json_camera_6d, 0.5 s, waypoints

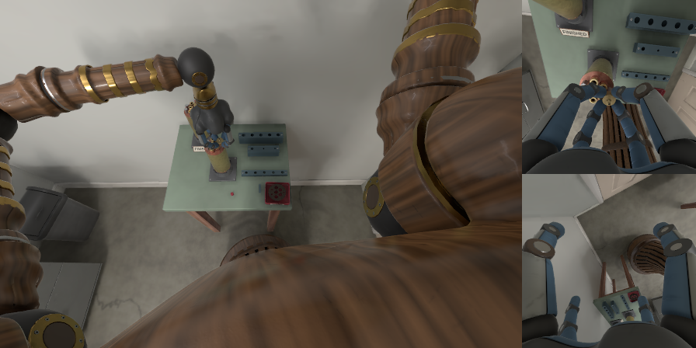R 667 -87 481, 0 43 90, -93 34 -16, 195, tips 0 -110 179, 109 0 179, 0 109 179, -109 0 179. L -149 -122 706, 0 43 90, 62 -71 34, 20, tips 0 20 179, 20 0 179, 0 -20 179, -20 0 179. Base. Camera 826, 0 -42 -91
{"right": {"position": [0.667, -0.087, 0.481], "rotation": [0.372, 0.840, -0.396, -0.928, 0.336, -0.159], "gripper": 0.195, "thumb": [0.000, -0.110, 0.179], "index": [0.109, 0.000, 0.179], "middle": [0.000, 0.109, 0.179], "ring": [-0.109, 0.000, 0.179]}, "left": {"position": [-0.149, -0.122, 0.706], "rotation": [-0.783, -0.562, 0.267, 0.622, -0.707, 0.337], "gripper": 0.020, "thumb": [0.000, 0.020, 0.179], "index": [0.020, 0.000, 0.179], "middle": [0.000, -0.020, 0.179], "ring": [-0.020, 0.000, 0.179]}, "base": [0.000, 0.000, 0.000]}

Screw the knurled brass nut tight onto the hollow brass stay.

{"right": {"position": [0.668, -0.086, 0.481], "rotation": [0.372, 0.840, -0.395, -0.928, 0.336, -0.160], "gripper": 0.195, "thumb": [0.000, -0.110, 0.179], "index": [0.109, 0.000, 0.179], "middle": [0.000, 0.109, 0.179], "ring": [-0.109, 0.000, 0.179]}, "left": {"position": [-0.149, -0.122, 0.705], "rotation": [0.053, -0.904, 0.423, 0.999, 0.048, -0.023], "gripper": 0.006, "thumb": [0.000, 0.012, 0.175], "index": [0.009, 0.001, 0.173], "middle": [0.000, -0.008, 0.173], "ring": [-0.007, -0.001, 0.172]}, "base": [0.000, 0.000, 0.000]}
